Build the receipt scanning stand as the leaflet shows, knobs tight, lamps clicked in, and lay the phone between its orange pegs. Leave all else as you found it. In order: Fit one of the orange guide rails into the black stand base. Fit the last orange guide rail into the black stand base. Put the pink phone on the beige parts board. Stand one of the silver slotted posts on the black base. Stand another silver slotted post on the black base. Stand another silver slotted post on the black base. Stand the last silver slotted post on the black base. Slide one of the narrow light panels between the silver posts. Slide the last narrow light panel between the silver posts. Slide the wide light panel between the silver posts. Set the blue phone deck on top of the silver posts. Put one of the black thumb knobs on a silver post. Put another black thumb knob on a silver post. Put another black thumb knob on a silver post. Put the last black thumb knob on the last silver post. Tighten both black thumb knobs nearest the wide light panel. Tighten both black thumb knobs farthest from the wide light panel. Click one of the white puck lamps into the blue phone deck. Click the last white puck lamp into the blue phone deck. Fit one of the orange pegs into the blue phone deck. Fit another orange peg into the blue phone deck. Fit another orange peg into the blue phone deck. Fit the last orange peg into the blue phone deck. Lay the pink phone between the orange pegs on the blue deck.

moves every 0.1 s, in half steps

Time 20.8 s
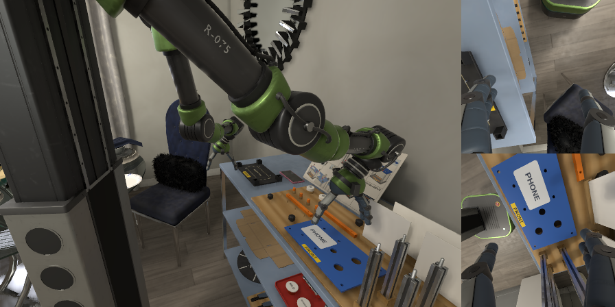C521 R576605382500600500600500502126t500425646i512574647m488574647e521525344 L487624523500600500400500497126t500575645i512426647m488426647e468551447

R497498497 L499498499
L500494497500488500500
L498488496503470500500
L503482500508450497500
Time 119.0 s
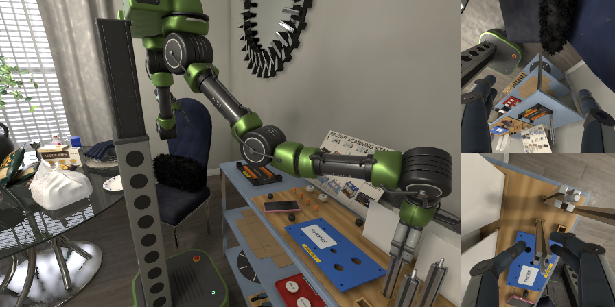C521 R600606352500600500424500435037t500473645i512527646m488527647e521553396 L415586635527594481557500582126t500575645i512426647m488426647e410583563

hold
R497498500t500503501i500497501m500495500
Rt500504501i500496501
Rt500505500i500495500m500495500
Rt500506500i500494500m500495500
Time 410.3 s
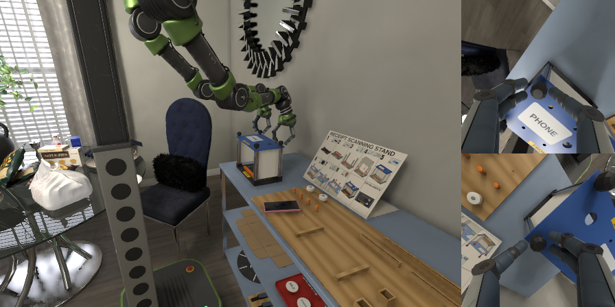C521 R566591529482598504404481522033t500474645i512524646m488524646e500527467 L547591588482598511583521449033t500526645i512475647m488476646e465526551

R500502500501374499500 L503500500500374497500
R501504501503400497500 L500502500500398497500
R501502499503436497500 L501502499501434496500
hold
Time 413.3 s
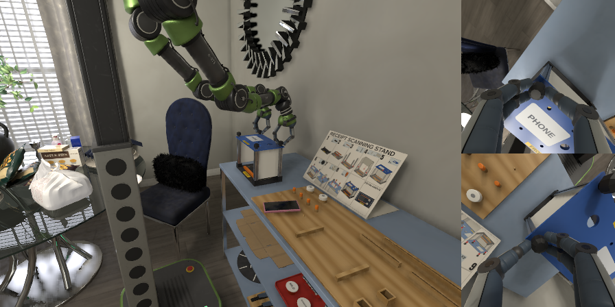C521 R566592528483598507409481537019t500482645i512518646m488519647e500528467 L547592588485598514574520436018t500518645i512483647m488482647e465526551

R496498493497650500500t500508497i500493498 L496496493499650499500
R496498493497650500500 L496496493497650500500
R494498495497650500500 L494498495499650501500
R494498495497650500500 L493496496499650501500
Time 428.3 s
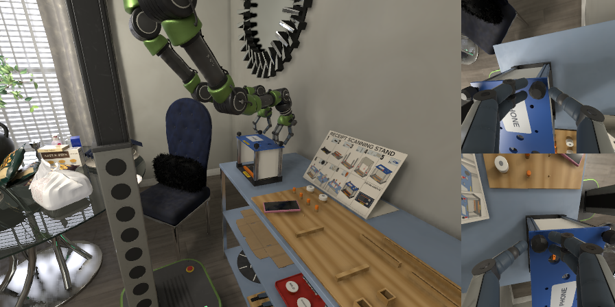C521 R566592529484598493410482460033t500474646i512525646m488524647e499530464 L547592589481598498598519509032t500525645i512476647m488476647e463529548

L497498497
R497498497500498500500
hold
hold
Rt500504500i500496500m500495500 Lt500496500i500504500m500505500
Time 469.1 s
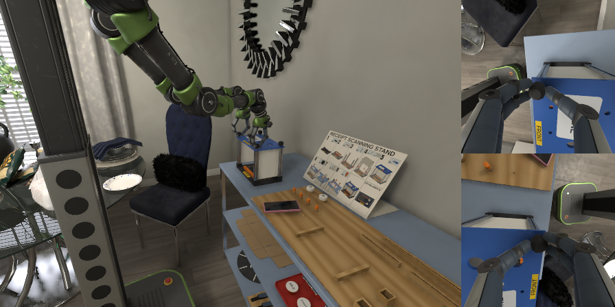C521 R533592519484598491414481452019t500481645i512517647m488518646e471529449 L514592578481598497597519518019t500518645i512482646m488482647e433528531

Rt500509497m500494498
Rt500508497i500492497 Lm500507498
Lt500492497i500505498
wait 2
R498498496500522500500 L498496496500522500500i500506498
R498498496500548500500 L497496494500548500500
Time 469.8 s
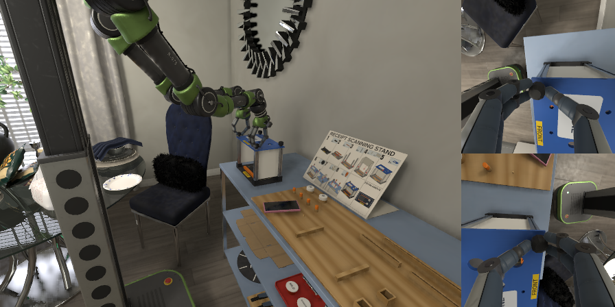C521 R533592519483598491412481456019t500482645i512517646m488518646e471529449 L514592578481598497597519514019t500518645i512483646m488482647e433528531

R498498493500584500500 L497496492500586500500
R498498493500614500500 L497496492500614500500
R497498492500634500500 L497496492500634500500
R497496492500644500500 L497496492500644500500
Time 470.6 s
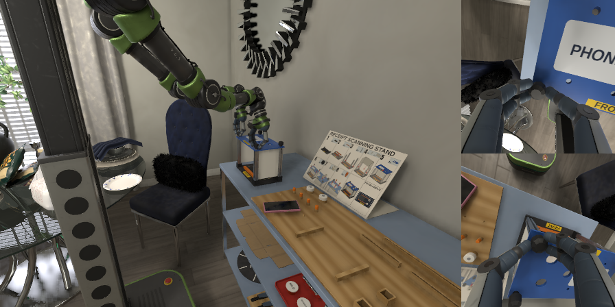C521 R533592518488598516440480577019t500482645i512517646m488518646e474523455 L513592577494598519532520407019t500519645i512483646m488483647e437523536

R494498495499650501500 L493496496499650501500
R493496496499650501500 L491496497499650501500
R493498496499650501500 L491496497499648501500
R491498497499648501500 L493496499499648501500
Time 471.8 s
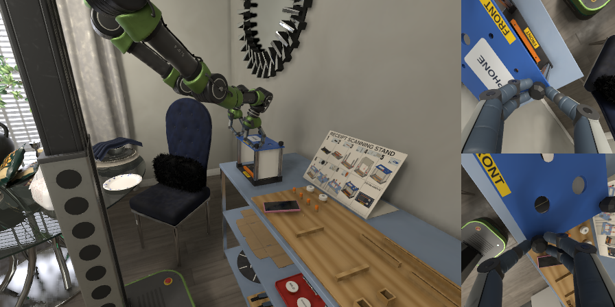C521 R532592519520598496597480486019t500482645i512517646m488518646e480518455 L513592578518598491413520545019t500519645i512483646m488482647e443518534

R497498500501650501500 L499498501501650501500
R499498501503650500500 L500496500501650501500
R500498500503648500500 L501498499503650500500
R500498500503648500500 L501496499503648500500
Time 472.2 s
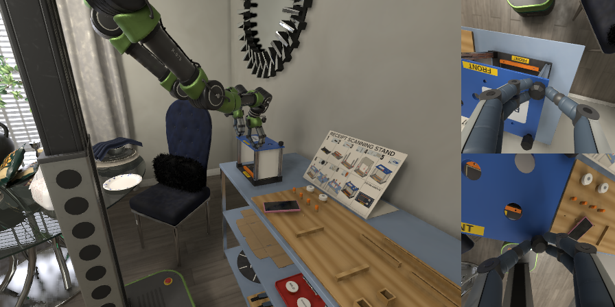C521 R532592519513598485565480427019t500482645i512517646m488518646e477523451 L513592578507598481462520590019t500519645i512483646m488482647e439523531

R501498499503648500500 L503498497503648500500
R501496499503642500500 L501496499503642500500
R500496500503606500500 L501496499504606498500
hold
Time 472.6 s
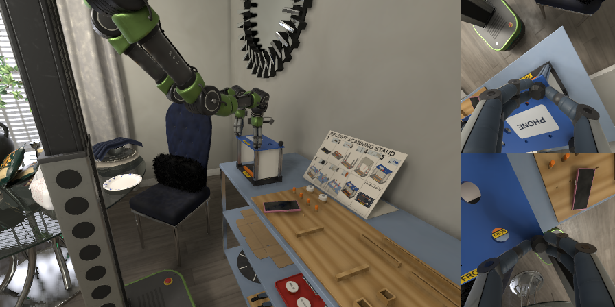C521 R533592519498598481493481402019t500482645i512517646m488518646e474527448 L514592578492598482538519590019t500519645i512483646m488482647e436527530

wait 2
Lt500492498i500505499m500507497
hold
Rt500506498i500494498m500495498 Lt500494498i500504499m500506498
Rt500502500i500498500m500498500 Lt500498499i500501499m500502499
R497498497499498499500t500499500i500501500m500501500 L497496497500498500500t500501500i500499500m500499501
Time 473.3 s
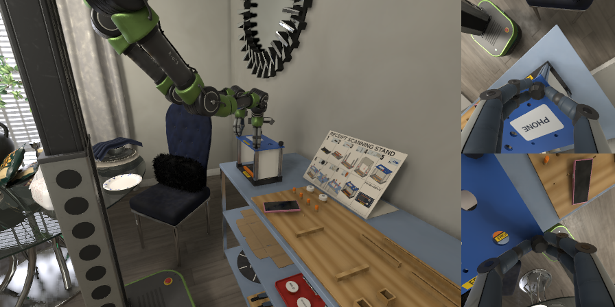C521 R533592519497598481487481403020t500481645i512518647m488518646e473528448 L514592578492598484544518588020t500519645i512483646m488482647e434528529

R497496497500494500500t500498500i500502500m500502500 L497496497500494500500t500502500i500498500m500498500
R497496497500482500500t500497500i500503500m500503500 L496496499500480500500t500503500i500497500m500497500
R496494496500442500500t500496500i500504500m500504500 L494494497497442500500t500504500i500496500m500496500
R496494496500400500500t500496500i500505500 L494494497497400500500t500504500i500495500m500495500
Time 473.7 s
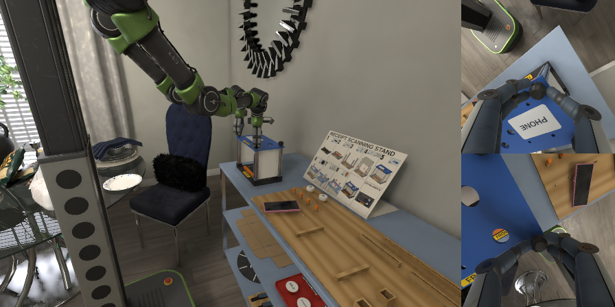C521 R532591519499598481496481402026t500478645i512521647m488522647e474528448 L513592578493598482535519592026t500522645i512480646m488479647e435528530

R494494495500366500500t500497500 L494494497500366500500
R493496496500350500500 L493494499501350501500
R493496496501344501500t500499500m500501500 L493496499501344501500t500501500
R493496496501342501500 L494496497501342501500
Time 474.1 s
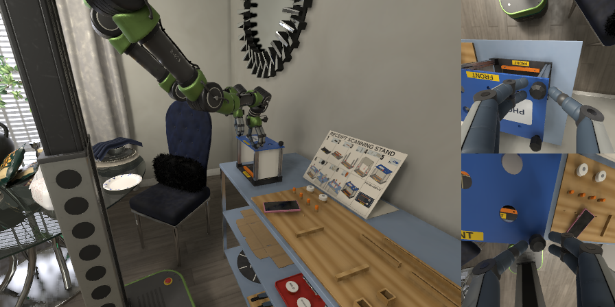C521 R532591518513598484563479425032t500475646i512525647m488524647e477524450 L513591578507598481465520591033t500525645i512476647m488475647e439524531

R494498495500340503500 L493498496501340501500
R494498495500340503500 L494496495501340501500
R496498493500340503500 L493496493501340501500
R496496493500340503500 L493496493500340503500
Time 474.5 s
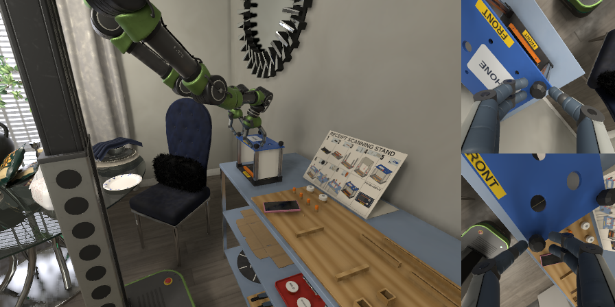C521 R532591518520598500598480498033t500475646i512525647m488524647e480519454 L513591578519598493408520534033t500525645i512476647m488475647e443519534

R497496492499342501500 L493496493499342501500
R497496492499342501500 L496496493499342501500
R497496492499342501500 L496496493499342501500
R498498493497340500500 L497496492499340501500
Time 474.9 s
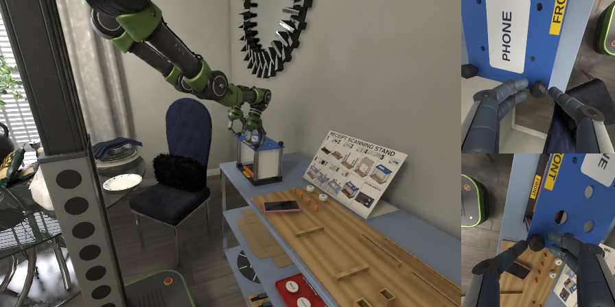C521 R533591518514598515567479571033t500475646i512525647m488524647e480516457 L513591577518598510414520454033t500525645i512476647m488475647e444516537

R500496494497340500500 L498496493499340501500
R501496493497340500500 L500496494497340500500
R501498493497340500500 L500496494497340500500
R503498494497340500500 L500498494499340499500
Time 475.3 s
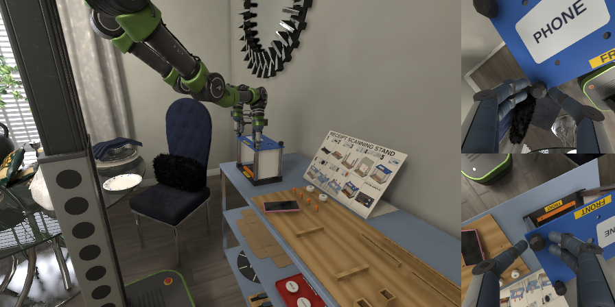C521 R533591518498598520491480597033t500475646i512525647m488524647e478518457 L513591577504598520477520405033t500525645i512476647m488475647e442518538

R503498497499340499500 L503496494499340499500
R503498497499340499500 L501498496499340499500
R501498499500340497500 L503496497497340497500
R501498499500340497500 L501498499500340497500
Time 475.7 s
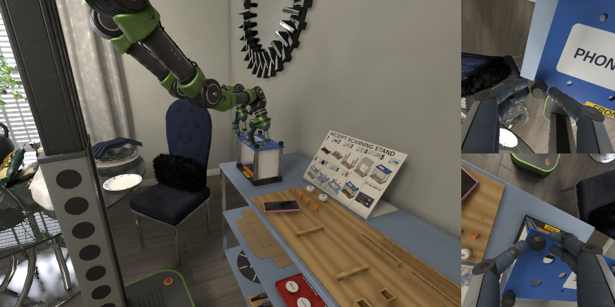C521 R533591518483598512420479557033t500475646i512525647m488524647e474523454 L514591577488598516557520420033t500525645i512476647m488475647e437523536

R500498500500342497500 L501498499500340497500
R501498501500346497500 L503498500500344497500
R500502500501366496500 L503500500500364497500
R501502501503392497500 L503502500501392496500
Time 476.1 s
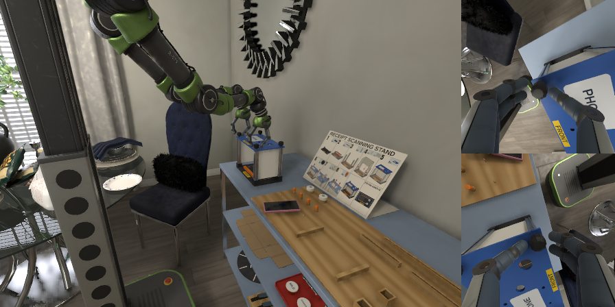C521 R533591519480598497403480489033t500475646i512525647m488524647e472527450 L513591578480598504596520479033t500525645i512476647m488475647e434527533

R501504499503430497500 L501504499503430497500
R501500499501462499500
hold
L497498497500496500500
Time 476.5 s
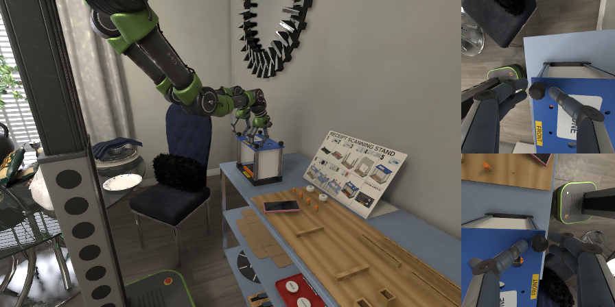C521 R533592519484598491414481453033t500475646i512525647m488524647e471528449 L514592578481598497597519518033t500525645i512476647m488475647e433529531

hold
L497498497
Rt500504500i500495500m500496500 Lt500496500i500504500m500505499
Rt500505500i500494500m500495500 Lt500495500i500505500m500506499
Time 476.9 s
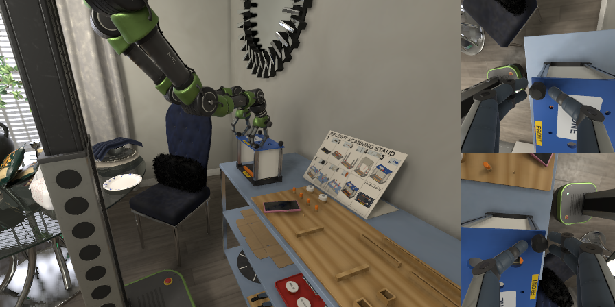C521 R533592519484598490414481452031t500475645i512524647m488524647e471528449 L514592578481598497597519518031t500525645i512477646m488476647e433529531

Rt500505500i500494500m500495500 Li500505500m500506500
Rt500505500i500494500m500495500 Lt500495500i500505500m500505500
Rt500505500i500494500m500495500 Lt500500501i500505500m500505500
Rt500501500i500498500m500499500 Lt500501500i500505500m500502500
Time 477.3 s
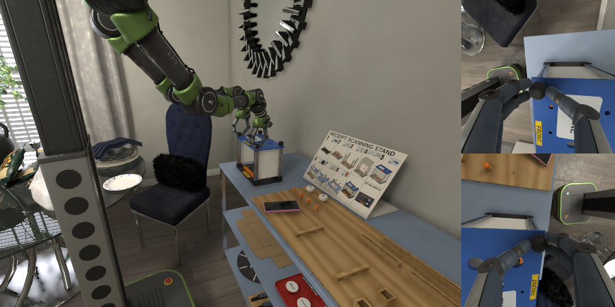C521 R533592519483598491414481452020t500481646i512518648m488519647e471528449 L514592578481598497597519518022t500521646i512483647m488482647e433528531

Rt500504498i500497498m500497498 Lt500498499i500501499
Rt500507497i500494497m500495498 Lt500493498i500502499m500503499
Rt500509497i500493497m500494498 Lt500490497i500504498m500506498
Rt500508497 Lt500490496i500506498
Rm500494498 Lt500491497m500507497
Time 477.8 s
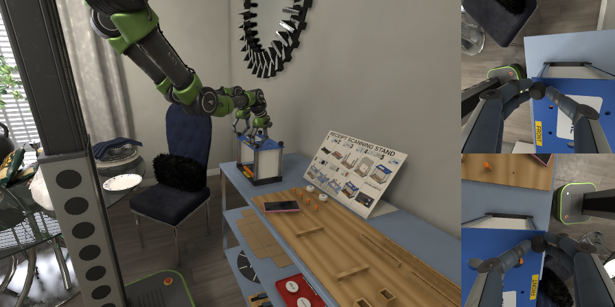C521 R533592519483598491414481452019t500482645i512517647m488518646e471528449 L514592578481598497597519518019t500519645i512483646m488482647e433528531

Ri500493498 Lm500508497
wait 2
R498498496500522500500 L498496496500522500500
R498498496500548500500 L497496494500548500500
R498498493500584500500 L498496493500584500500
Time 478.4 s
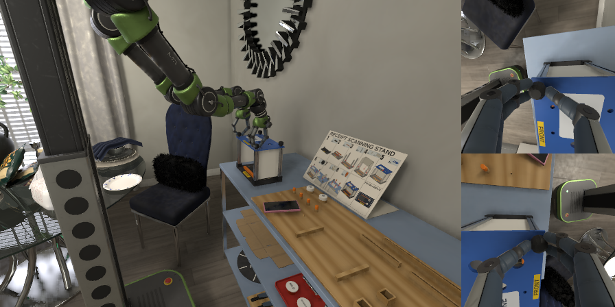C521 R533592519483598491412481456019t500482645i512517646m488518646e471528449 L514592578481598498597519513019t500519645i512483646m488482646e433528532

R498498493500614500500 L497498492500614500500
R497498492500634500500 L497498492500634500500
R497498492499644499500 L496496493500644500500
R497498492500648497500 L494496492499648499500
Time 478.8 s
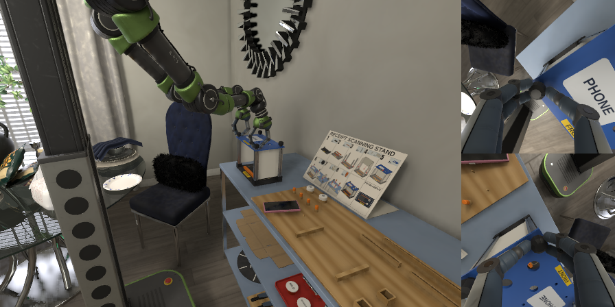C521 R533592518480598504404480521019t500482645i512517646m488518646e472526452 L514592577483598511584520450019t500519645i512483646m488483646e435526534

R496498493499648499500 L493496493497648500500
R496498493499648499500 L493498493497648500500
R496496493499648499500 L493498496499648501500
R494498495499650499500 L493498496499648501500
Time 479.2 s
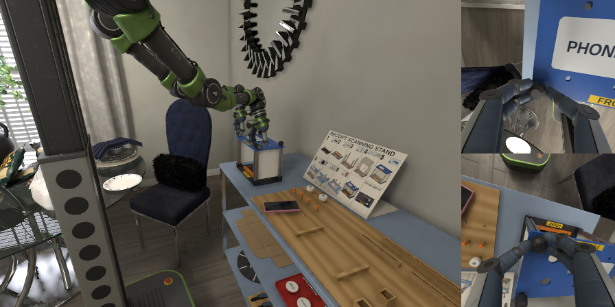C521 R533592518490598517447480583019t500482645i512517646m488518646e475521456 L513592577496598520523520405019t500519645i512483646m488483646e439521536

R494498495497650500500 L491496497499648501500
R493498496499650501500 L491496497499648501500
R494496497499648501500 L493496499499650501500
R493496499499648501500 L493496499500650503500
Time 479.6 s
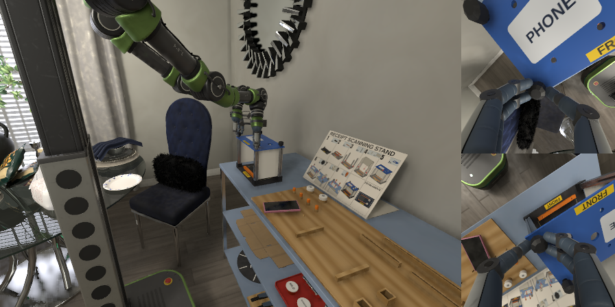C521 R532592518505598519522480595019t500482645i512517646m488518646e479516458 L513592577511598517449520416019t500519645i512483646m488483646e443516538

R493496499500648500500 L494496500500650503500
R493498499501650501500 L494498500500648503500
R494498500501650501500 L494496500500648503500
R494498500501650501500 L496496502501648501500
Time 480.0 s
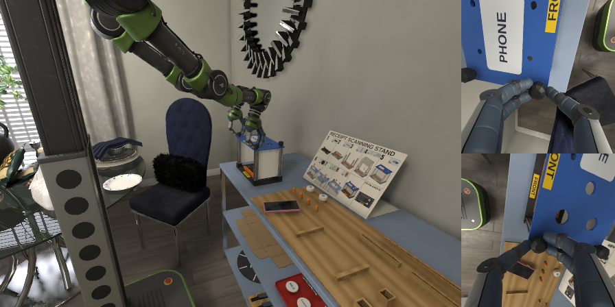C521 R532592518517598510583480551019t500482645i512517646m488518646e481516457 L513592578519598504405520478019t500519645i512483646m488483646e445515537

R496498502500650503500 L496496502501650501500
R497498500501650501500 L497498503501650501500
R497498500501650501500 L499498501501650501500
R497498500501650501500 L499498501501648501500
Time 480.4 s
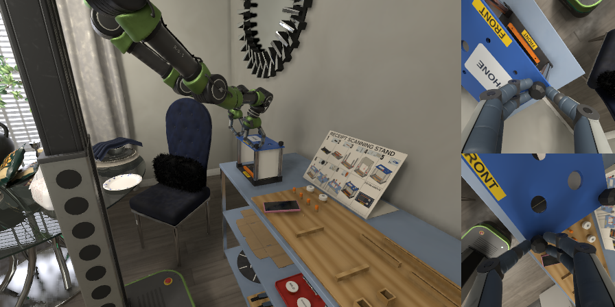C521 R532592519520598495595480476019t500482645i512517646m488518646e480519454 L513592578517598489417520552019t500519645i512483646m488483646e443519534

R499498501501648501500 L500496500501648501500
R500498500501648501500 L501498499503648500500
R500498500503648500500 L501498499503650500500
R501498499503650500500 L501498496503650500500
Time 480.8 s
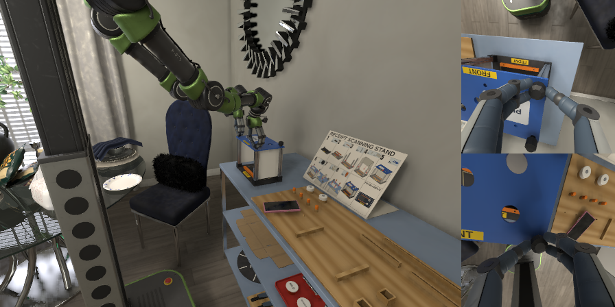C521 R532592519511598483558480421018t500482645i512517646m488518646e477524450 L513592578506598481469520593019t500519645i512483646m488483646e439524531

R501498499503642500500 L503496497503642500500
R500498500503604500500 L501496499501604499500
R499498499501562499500 L500498500501562499500
Lt500493498m500506498
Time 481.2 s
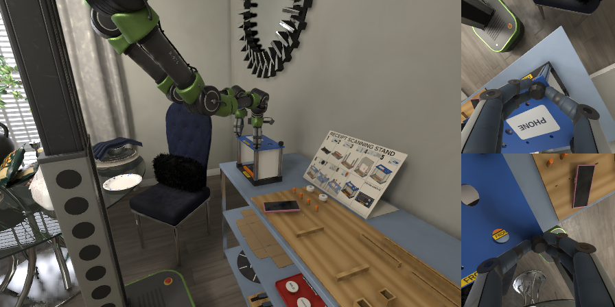C521 R533592519498598481494481402018t500482645i512517646m488518646e474528448 L514592578492598482536520591019t500519645i512483646m488483646e435527530

Lt500495499i500505499m500505499
hold
Li500505498
Rt500506499i500495499m500495499 Lt500496499i500504499m500504499
R499498499500498500500t500502500i500498500m500498500 L497498497500498500500t500499500i500501500m500501500
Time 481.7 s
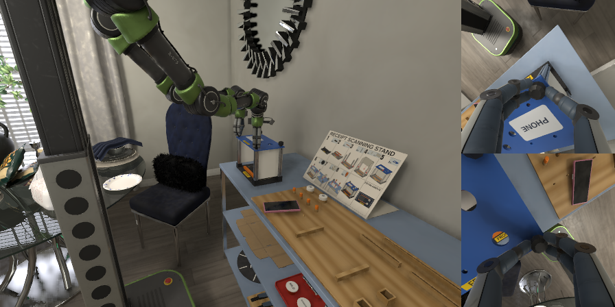C521 R533592519498598481487481403019t500482645i512517646m488518646e473528448 L514592578491598483542519589020t500519645i512483647m488482647e435528530

Rt500499500i500501500m500501500 L497498497500496500500t500501500i500499500m500499500
R497496497500492500500t500498500i500502500m500502500 L497496497500492500500t500502500i500498500m500498500
R497496497500480500500t500497499i500503499m500503499 L497496497500480500500t500503500i500496500m500497500
R496494496500442500500t500496500i500504500m500504500 L496492496500442500500t500504500i500495500m500496500
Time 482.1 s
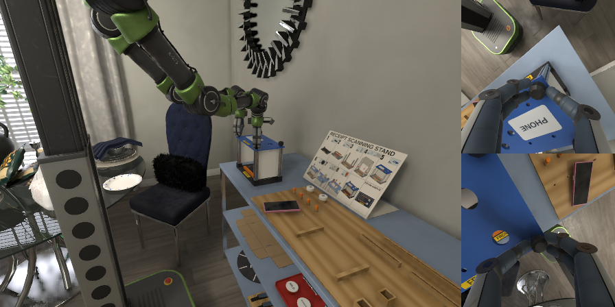C521 R532592519498598481491481402023t500479645i512519647m488520646e474528448 L513592578492598483539519590024t500522646i512481647m488480647e435528530

R493492496500400500500t500496500i500506500m500504500 L494490497500402500500t500504500i500495500m500495500
R493492496500368500500i500504500 L493492496500368500500
R493494496501350501500 L493494499501350499500
R493496496501344501500t500499500 L494496497503344500500
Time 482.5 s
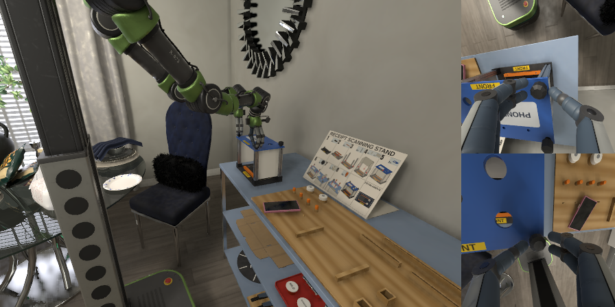C521 R532591518510598482546480414031t500475645i512524647m488524646e476526449 L513591578504598480483520596033t500526646i512476647m488476647e438525530

R496496496501342501500 L494496497501342501500
R494498495500340503500 L493498496501342501500
R494496495500340503500 L493496496501342501500
R493496493500340503500 L493496493500342503500
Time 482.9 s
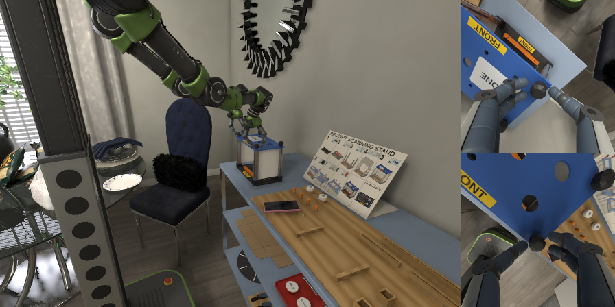C521 R532591518520598495595479478032t500475645i512524647m488524646e479520453 L513591578518598490417520551033t500526646i512476647m488475647e442520533

R494496492500342503500 L493496493499342501500
R497496492499342501500 L496496493499340501500
R500498492499342501500 L496496493499340501500
R500496492499340501500 L497496494499340501500
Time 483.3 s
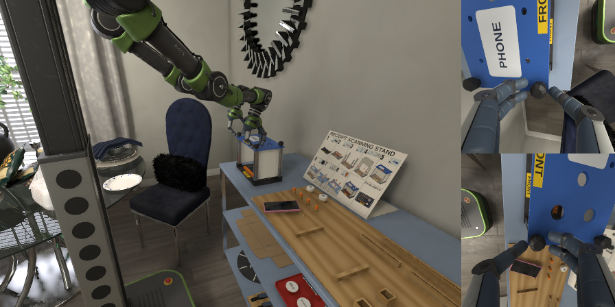C521 R532591518518598510586479548032t500475645i512524647m488524646e480516457 L513591577520598504404520482033t500526646i512476647m488475647e445516536

R500498492497340500500 L497496492499342501500
R500496494497340500500 L498496493499342501500
R500498494497342500500 L498496493497342500500
R500498494497342500500 L500496494497340500500
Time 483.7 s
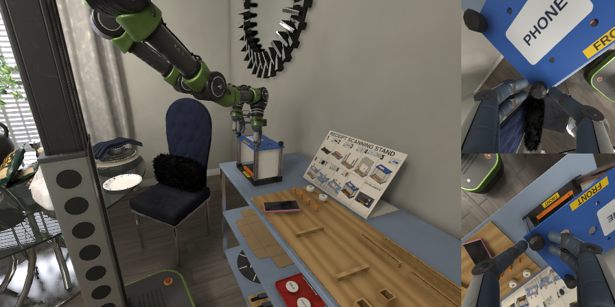C521 R533591518502598520511480597032t500475645i512524647m488524646e478517458 L513591577508598519459520411033t500526646i512476647m488475647e443517538

R501498496499340499500 L500498494499340499500
R503496497499340499500 L503496494499340499500
R503498497499340499500 L501498496499342499500
R503498497498340496500 L503496497499342499500
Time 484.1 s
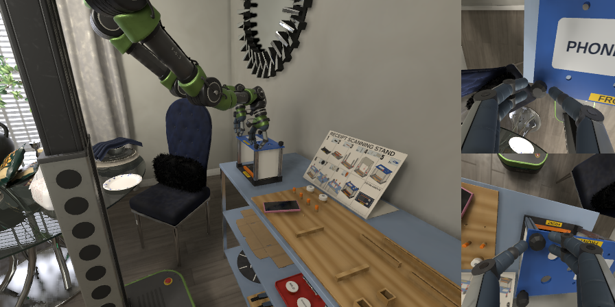C521 R533591518486598515434479573032t500475645i512524647m488524646e475522455 L514591577492598519539521410033t500526646i512476647m488475647e438522536

R501498499500340497500 L501498499500342497500
R500498500500342497500 L501498499500342497500
R501498501500346497500 L501500499500346497500
R500502500500366497500 L503502500500364497500
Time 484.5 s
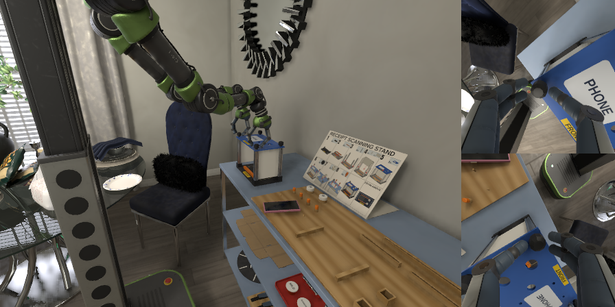C521 R533591518480598499402480499032t500475645i512524647m488524646e472527451 L513591578480598506593521470033t500526646i512476647m488475647e434527533

R501504501503392497500 L503504500501392496500
R501506499503430497500 L501504499501430496500
hold
R500500497501484499500
